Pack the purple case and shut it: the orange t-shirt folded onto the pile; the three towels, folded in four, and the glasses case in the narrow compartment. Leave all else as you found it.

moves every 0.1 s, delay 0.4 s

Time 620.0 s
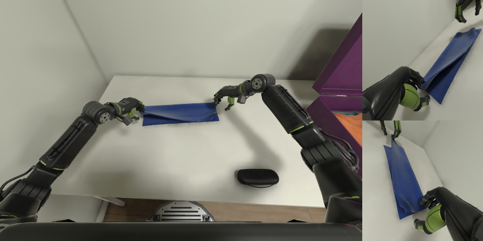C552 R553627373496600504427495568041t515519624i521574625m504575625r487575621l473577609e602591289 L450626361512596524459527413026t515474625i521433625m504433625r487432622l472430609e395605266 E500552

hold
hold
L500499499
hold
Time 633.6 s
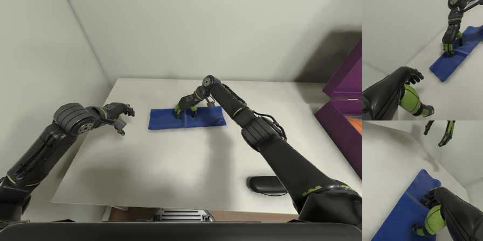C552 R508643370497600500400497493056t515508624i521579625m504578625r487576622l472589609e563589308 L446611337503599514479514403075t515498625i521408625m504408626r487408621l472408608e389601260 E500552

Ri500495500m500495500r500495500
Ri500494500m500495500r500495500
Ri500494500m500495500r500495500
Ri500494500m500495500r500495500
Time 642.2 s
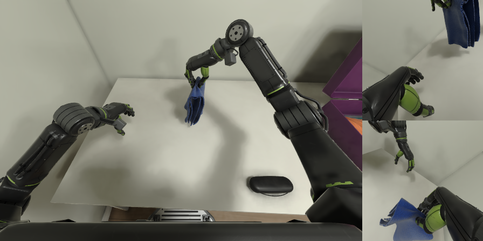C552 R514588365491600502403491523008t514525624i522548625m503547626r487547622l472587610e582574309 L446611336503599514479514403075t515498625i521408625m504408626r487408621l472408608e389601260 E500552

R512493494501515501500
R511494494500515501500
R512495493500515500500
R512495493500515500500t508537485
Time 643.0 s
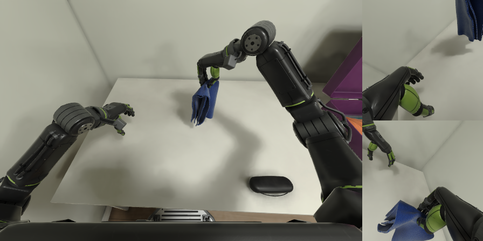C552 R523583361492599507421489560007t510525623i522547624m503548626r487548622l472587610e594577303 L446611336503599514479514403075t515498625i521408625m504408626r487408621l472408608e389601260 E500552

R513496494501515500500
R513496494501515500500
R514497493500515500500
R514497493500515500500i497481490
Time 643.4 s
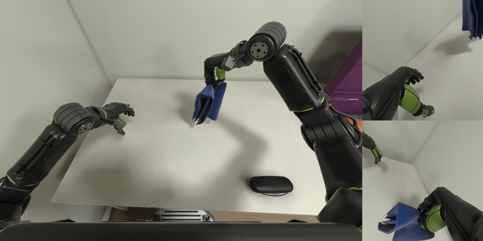C552 R528582359493599509436489576007t508525623i522547624m503548626r487548622l472587610e599577300 L446611336503599514479514403075t515498625i521408625m504408626r487408621l472408608e389601260 E500552

R514497494501515500500t513537486
R514497494501515501500
R515498493500515501500t514538485
R515498493500514500500
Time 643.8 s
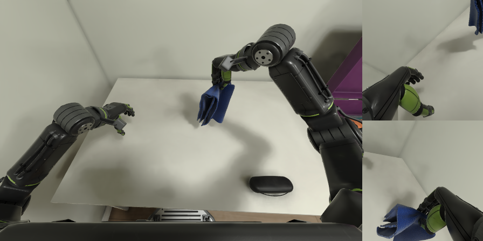C552 R534581357495599511454488588007t506525623i521546624m503549626r487549622l472587610e602577298 L446611336503599514479514403075t515498625i521408625m504408626r487408621l472408608e389601260 E500552

R514498494500513500500r502493497
R513499494500512500500
R510499495500510500500
R508499496500507500500
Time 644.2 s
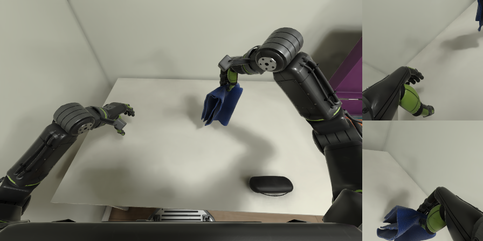C552 R541580354497599513477487596006t504525623i521544623m503548626r487549623l472587610e604577296 L446611336503599514479514403075t515498625i521408625m504408626r487408621l472408608e389601260 E500552

R504499498500504500500
hold
R500498499
hold
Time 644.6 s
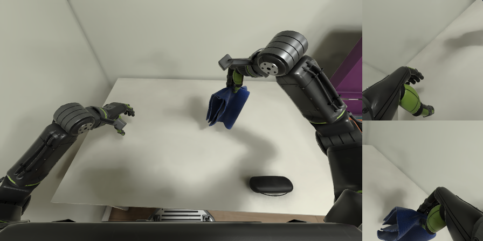C552 R545580353499599514493486599006t503525622i520544623m503548626r488548622l473587610e606577295 L446611337503599514479514403075t515498625i521408625m504408626r487408621l472408608e389601260 E500552

hold
hold
hold
hold
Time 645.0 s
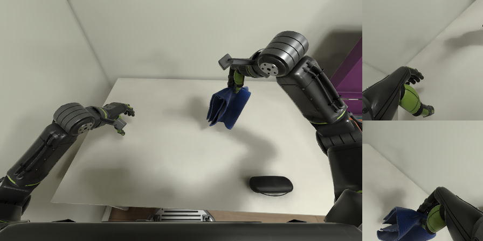C552 R546580352499599514495486599006t502525622i520544623m503548626r488548622l473587610e606577295 L446611337503599514479514403075t515498625i521408625m504408626r487408621l472408608e389601260 E500552

R500498499 L500498499
R500493499e501492499 L500493499e500493500
R500485499e502483499 L500484499e500485500
R501476499e501478500 L500477499e500479501
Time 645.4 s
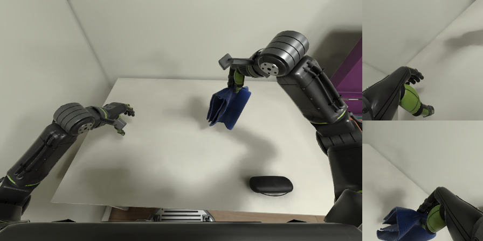C552 R546580352499599514495486599006t502525622i520544623m503548626r488548622l473587610e606577295 L446611337503599514479514403075t515498625i521408625m504408626r487408621l472408608e389601260 E500552

R500473499e498477502 L501473499e500478504
R500474499e499478502 L501474499e500478503
R500477499e500479500 L500478499e501479501
R501479498e500480499 L500480499e501480499
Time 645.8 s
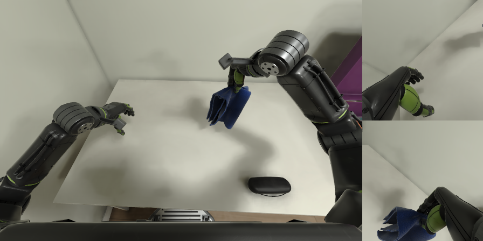C552 R546580352499599514495486599006t502525622i520544623m503548626r488548622l473587610e606577295 L446611336503599514479514403075t515498625i521408625m504408626r487408621l472408608e389602260 E500552

R500478498e500479499 L500478499e501479500
R500479499e500480499 L500479498e500479500
R500484499e501482498 L500484498e500481498
R501491499e501490497 L501491499e501488498
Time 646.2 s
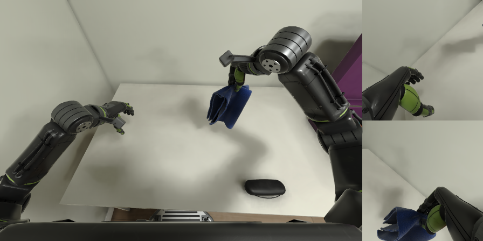C552 R546578352499599514495486599006t502525622i520544623m503548626r488548622l473587610e606577295 L446610336503599514479514403075t515498625i521408625m504408626r487408621l472408608e389602261 E500552

hold
hold
hold
hold
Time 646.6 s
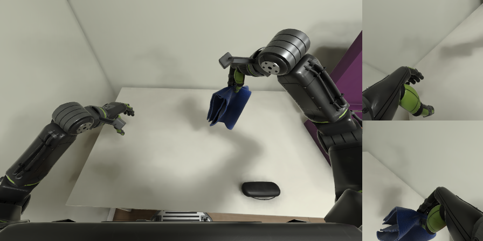C552 R546580352499599514495486599006t502525622i520544623m503548626r488548622l473587610e606577295 L446611336503599514479514403075t515498625i521408625m504408626r487408621l472408608e389602260 E500552

hold
hold
R500499499
hold
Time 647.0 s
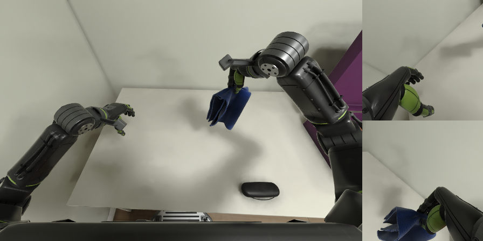C552 R546580352499599514495486599006t502525622i520544623m503548626r488548622l473587610e606577294 L446612336503599514479514403075t515498625i521408625m504408626r487408621l472408608e389601260 E500552

hold
hold
hold
hold
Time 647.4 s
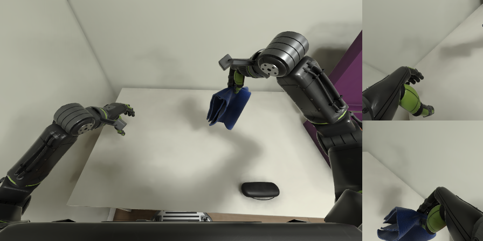C552 R546580352499599514495486599006t502525622i520544623m503548626r488548622l473587610e606577294 L446611336503599514479514403075t515498625i521408625m504408626r487408621l472408608e389601260 E500552

L500499499
hold
hold
hold
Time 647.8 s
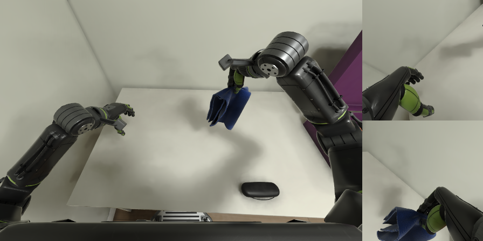C552 R546580352499599514495486599006t502525622i520544623m503548626r488548622l473587610e606577294 L446611336503599514479514403075t515498625i521408625m504408626r487408621l472408608e389601260 E500552

hold
hold
hold
hold
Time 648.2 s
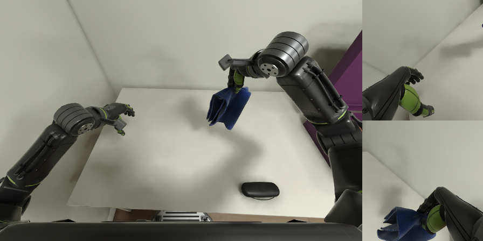C552 R546580352499599514495486599006t502525622i520544623m503548626r488548622l473587610e606577294 L446611336503599514479514403075t515498625i521408625m504408626r487408621l472408608e389601260 E500552

hold
hold
hold
hold
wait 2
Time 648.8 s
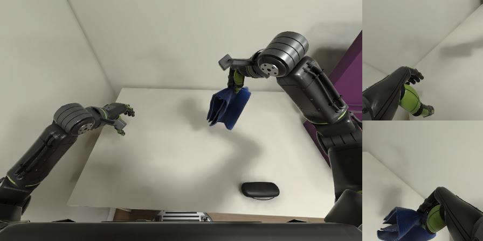C552 R546580352499599514495486599006t502525622i520544623m503548626r488548622l473587610e606577294 L446611336503599514479514403075t515498625i521408625m504408626r487408621l472408608e389601260 E500552

B500499500
B499496500
B499491500
B498487500
B497482500
B497478500
B496473500
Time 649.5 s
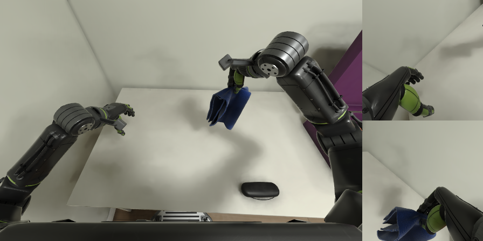C552 R546580352499599514495486599006t502525622i520544623m503548626r488548622l473587610e607577294 L446612336503599514479514403075t515498625i521408625m504408626r487408621l472408608e389601259 E500552

B495470500
B495466500
B495462500
B494458500
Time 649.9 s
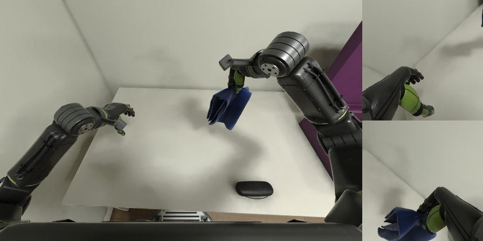C552 R547580352499599514495486599006t502525622i520544623m503548626r488548622l473587610e608577294 L447612336503599514479514403075t515498625i521408625m504408626r487408621l472408608e391601259 E500552

B493455501
B493452501
B492448500
B491445500
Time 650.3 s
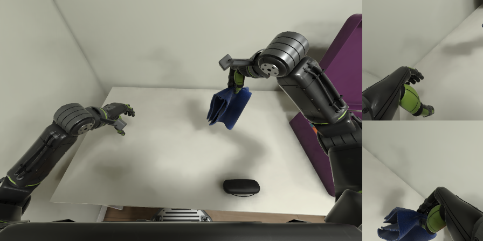C552 R546580352499599514495486599006t502525622i520544623m503548626r488548622l473587610e607577294 L446611336504599514479514403075t515498625i521408625m504408626r487408621l472408608e389601260 E500552

B491443500
B491440500
B491438500
B490434500
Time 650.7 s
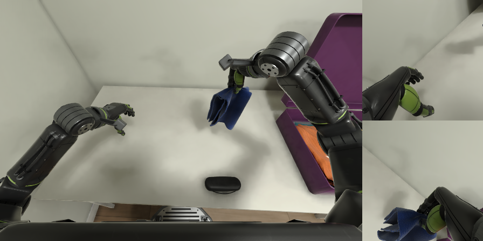C552 R546580352499599514495486599006t502525622i520544623m503548626r488548622l473587610e607577294 L446612336504599514479514403075t515498625i521408625m504408626r487408621l472408608e389601259 E500552

B490434501
B490432501
B490432500
B490430500
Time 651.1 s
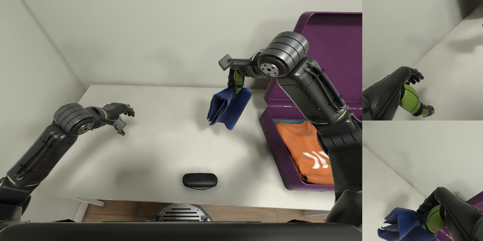C552 R546580352499599514495486599006t502525622i520544623m503548626r488548622l473587610e607577294 L446612336504599514479514403075t515498625i521408625m504408626r487408621l472408608e389601260 E500552

B490429500
B489428500
B489428500
B489430501
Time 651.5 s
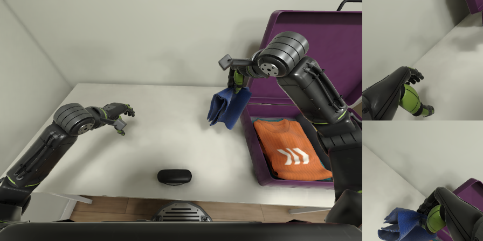C552 R546580352499599514495486599006t502525622i520544623m503548626r488548622l473587610e606577294 L446611336503599514479514403075t515498625i521408625m504408626r487408621l472408608e389601260 E500552

B489428501
B490430500
B490430500
B490433500
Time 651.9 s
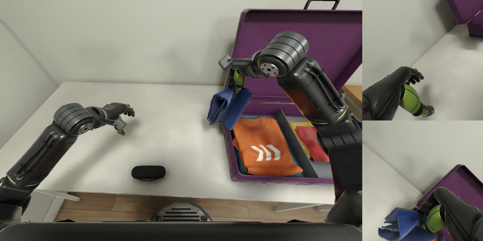C552 R546580352499599513495486599006t502525622i520544623m503548626r488548622l473587610e610577294 L446611336503599514479514403075t515498625i521408625m504408626r487408621l472408608e392601259 E500552

B490433501
B490435500
B490438500
B491440500
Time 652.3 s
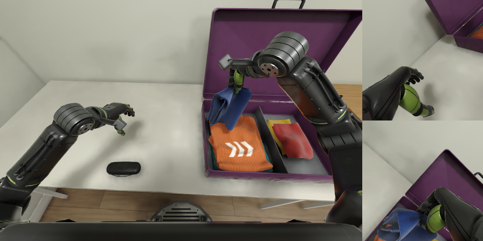C552 R546580352499599514495486599006t502525622i520544623m503548626r488548622l473587610e610577294 L446611336503599514479514403075t515498625i521408625m504408626r487408621l472408608e392601259 E500552

B492442501
B492445500
B492447500
B492450500
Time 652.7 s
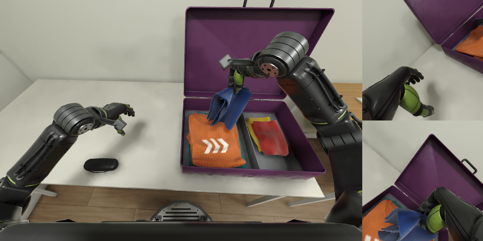C552 R546580352499599514495486599006t502525622i520544623m503548626r488548622l473587610e605577294 L446611336503599514479514403075t515498625i521408625m504408626r487408621l472408608e388601260 E500552

B493454501
B494458500
B494461500
B495464500
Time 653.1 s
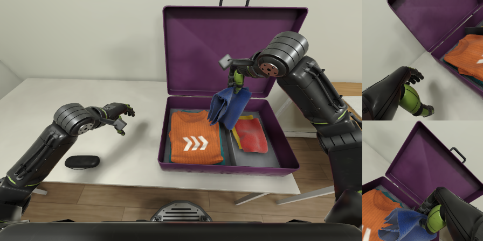C552 R546580352499599513495486599006t502525622i520544623m503548626r488548622l473587610e606577294 L446611336503599514479514403075t515498625i521408625m504408626r487408621l472408608e389601260 E500552

B495469500
B496473500
B496477500
B497481500
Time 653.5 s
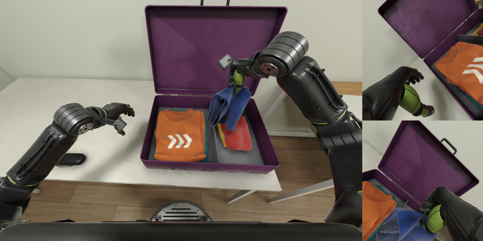C552 R546580352499599514495486599006t502525622i520544623m503548626r488548622l473587610e606577294 L446611336503599514479514403075t515498625i521408625m504408626r487408621l472408608e388601260 E500552

B498486500
B499491500
B499495500
hold
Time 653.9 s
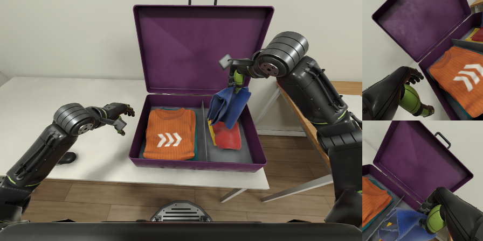C552 R546580352499599514495486599006t502525622i520544623m503548626r488548622l473587610e606577294 L446611336503599514479514403075t515498625i521408625m504408626r487408621l472408608e389601260 E500552

hold
hold
hold
hold
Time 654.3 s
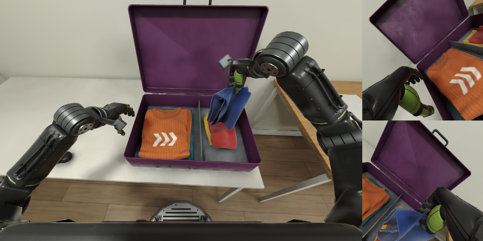C552 R546580352499599514495486599006t502525622i520544623m503548626r488548622l473587610e605577294 L446611336503599514479514403075t515498625i521408625m504408626r487408621l472408608e388601260 E500552

hold
hold
hold
hold
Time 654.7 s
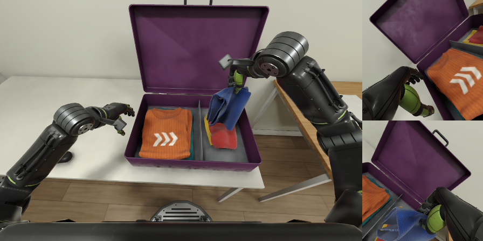C552 R546580352499599514495486599006t502525622i520544623m503548626r488548622l473587610e606577294 L446611336503599514479514403075t515498625i521408625m504408626r487408621l472408608e389601260 E500552

hold
hold
hold
hold
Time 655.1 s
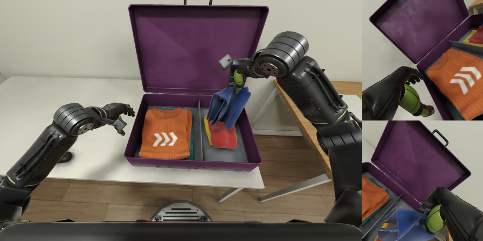C552 R546580352499599514495486599006t502525622i520544623m503548626r488548622l473587610e606577294 L446611336503599514479514403075t515498625i521408625m504408626r487408621l472408608e389601260 E500552

hold
hold
hold
hold
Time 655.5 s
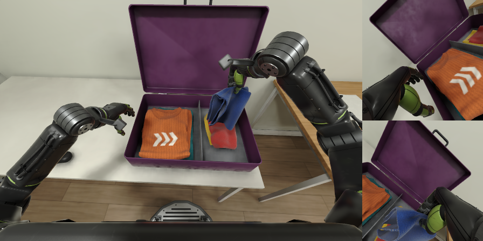C552 R546580352499599514495486599006t502525622i520543623m503548626r488548622l473587610e606577294 L446611336503599514479514403075t515498625i521408625m504408626r487408621l472408608e389601260 E500552

hold
hold
hold
hold
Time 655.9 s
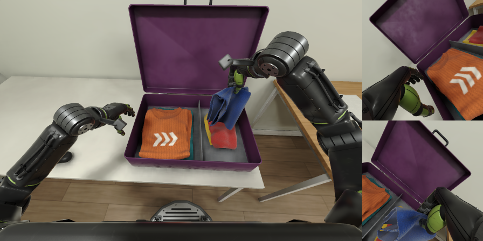C552 R546580352499599514495486599006t502525622i520543623m503548626r488548622l473587610e606577294 L446611336503599514479514403075t515498625i521408625m504408626r487408621l472408608e389601260 E500552

hold
hold
hold
hold
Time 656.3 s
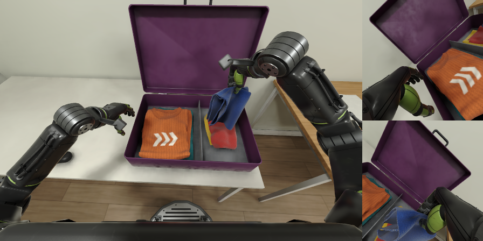C552 R546580352499599514495486599006t502525622i520543623m503548626r488548622l473587610e606577294 L446611336503599514479514403075t515498625i521408625m504408626r487408621l472408608e389601260 E500552

hold
hold
hold
hold
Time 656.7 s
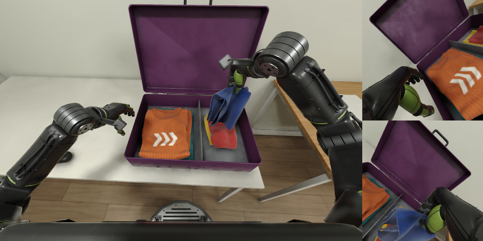C552 R546580352499599514495486599006t502525622i520543623m503548626r488548622l473587610e606577294 L446611336503599514479514403075t515498625i521408625m504408626r487408621l472408608e389601260 E500552

hold
R502500495
R504501491500501500500
R506503487
R507504484500502500500
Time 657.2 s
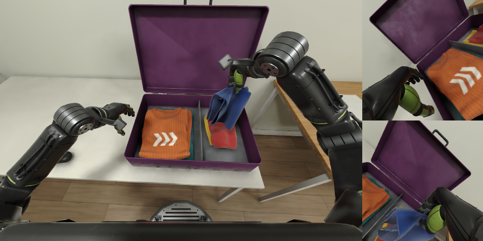C552 R546580352499599514495486599006t502525622i520543623m503548626r488548622l473587610e606577294 L446611336503599514479514403075t515498625i521408625m504408626r487408621l472408608e389601260 E500552

R508506482500502500500
R508507481500502500500
R508509482500502500500
R508509483500502500500
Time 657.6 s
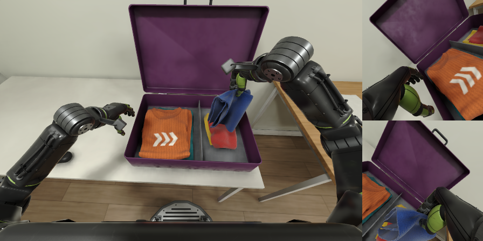C552 R548581348499599514496486599006t502525622i520543623m503548626r488548622l473587610e608577292 L446611336503599514479514403075t515498625i521408625m504408626r487408621l472408608e389601260 E500552

R507510484500502500500
R507510484500502500500
R506511484500502500500
R506512483t516538486
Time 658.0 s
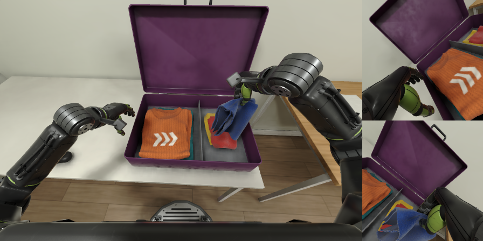C552 R551585341500599514499486599006t502525622i520543623m503548626r488548622l473587610e612579287 L446611336503599514479514403075t515498625i521408625m504408626r487408621l472408608e389601260 E500552

R506514483499501500500
R505515485499502500500
R503516489
R502517493500501500500
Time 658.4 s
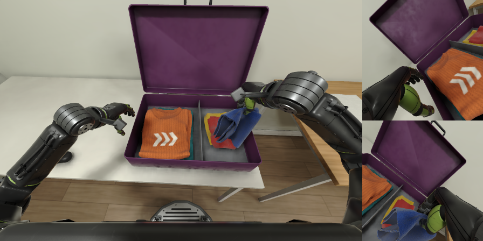C552 R554590334500599514501486599005t502525622i520543623m503548626r488548622l473587610e617581280 L446611336503599514479514403075t515498625i521408625m504408626r487408621l472408608e389601260 E500552

R501519498
R501519502
R500514508
R500508513498500500500
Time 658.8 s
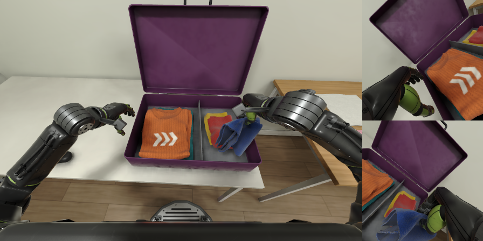C552 R556597329500599514503486599005t502525622i520543623m503548626r488548622l473587610e620582273 L446611337503599514479514403075t515498625i521408625m504408626r487408621l472408608e389601260 E500552

R500504519
R500503522498501500500
R500505521498501500500
R500506518498500500500
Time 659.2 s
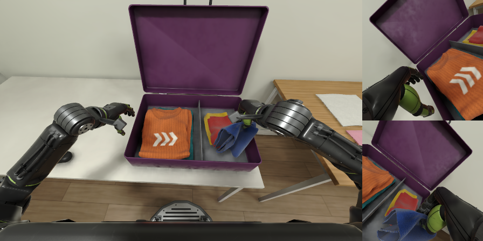C552 R556604331500599513503487599005t502525622i520543623m503548626r488548622l473587610e621585270 L446611337503599514479514403075t515498625i521408625m504408626r487408621l472408608e389601260 E500552

R501507515498500500500
R501507514498500500500t516539485
R501506511
R500504507
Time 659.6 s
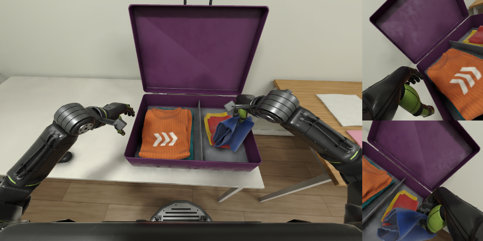C552 R556607340500600509503491599005t502525622i520543623m503548626r488548622l473587610e618587274 L446611336503599514479514403075t515498625i521408625m504408626r487408621l472408608e389601260 E500552

R500502503
hold
hold
hold
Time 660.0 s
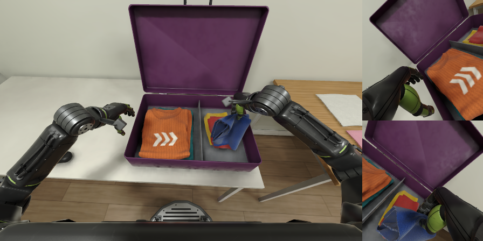C552 R556610346500600507503493600005t502525622i520543623m503548626r488548622l473587610e615588276 L446611336503599514479514403075t515498625i521408625m504408626r487408621l472408608e389601260 E500552

hold
hold
hold
R499499498
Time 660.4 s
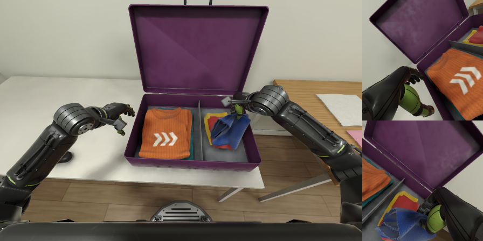C552 R556611347500600507503493600005t502525622i520543623m503548626r488548622l473587610e615589277 L446611336503599514479514403075t515498625i521408625m504408626r487408621l472408608e389601260 E500552

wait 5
R501501502499500500500
R501504506
R500507509
R500509512499500500500
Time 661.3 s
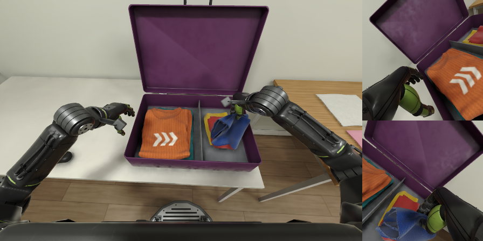C552 R556611346500600507503493600005t502525622i520543623m503548626r488548622l473587610e615589277 L446611336503599514479514403075t515498625i521408625m504408626r487408621l472408608e389601260 E500552

R501511514
R500512515499501500500
R501513514499501500500e494501506
R500512514499500500500
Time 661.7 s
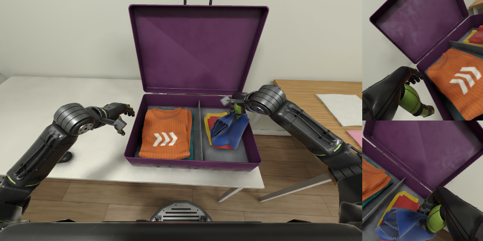C552 R556613349500600507503493600005t502525622i520543623m503548626r488548622l473587610e614589277 L446611336503599514479514403075t515498625i521408625m504408626r487408621l472408608e389601260 E500552

R501512514498500500500
R500513514498500501500
R500513515498500501500
R501513515498500500500
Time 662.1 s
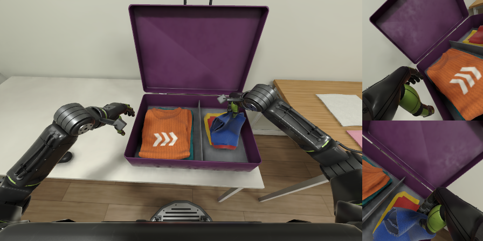C552 R556619355500600504503496600005t502525622i520543623m503548626r488548622l473587610e611591280 L446612336503599514479514403075t515498625i521408625m504408626r487408621l472408608e389601260 E500552

R501512514498500500500
R501513514498501500500
R500513514498501500500
R500514514498500500500
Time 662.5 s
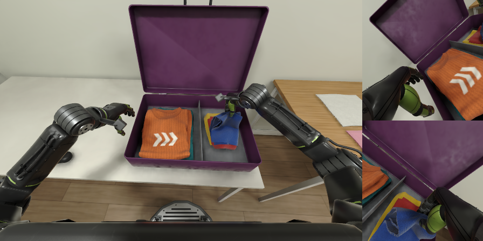C552 R557625362500600501503499600005t502525622i520543623m503548626r488548622l473587610e608592282 L446612336503599514479514403075t515498625i521408625m504408626r487408621l472408608e389601259 E500552

R500513514498500500500
R501513514498500500500
R501513514498500500500
R501513514498500500500
